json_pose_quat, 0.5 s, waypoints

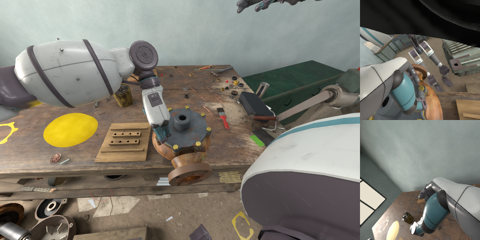R 547 -679 507, 31 87 -38, 94 -34 -2, 84, tips 21 6 153, 30 110 155, 6 110 155. L 454 -149 190, -4 3 -100, 99 -16 -4, 14, tips 24 -34 133, 26 -82 135, 9 -54 93. Base. Head -38 48. Camera 202 -49 557, 52 -42 -74, -62 -78 0
{"right": {"position": [0.547, -0.679, 0.507], "rotation": [0.326, -0.684, -0.472, -0.451], "gripper": 0.084, "thumb": [0.021, 0.006, 0.153], "index": [0.030, 0.110, 0.155], "middle": [0.006, 0.110, 0.155]}, "left": {"position": [0.454, -0.149, 0.190], "rotation": [0.022, -0.760, -0.649, 0.004], "gripper": 0.014, "thumb": [0.024, -0.034, 0.133], "index": [0.026, -0.082, 0.135], "middle": [0.009, -0.054, 0.093]}, "base": [0.000, 0.000, 0.000], "head": [-0.670, 0.837]}

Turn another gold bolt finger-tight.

{"right": {"middle": [0.005, 0.111, 0.155]}, "left": {"position": [0.450, -0.184, 0.233], "rotation": [0.018, -0.623, -0.782, 0.008], "thumb": [0.025, -0.033, 0.133], "middle": [0.008, -0.054, 0.092]}}
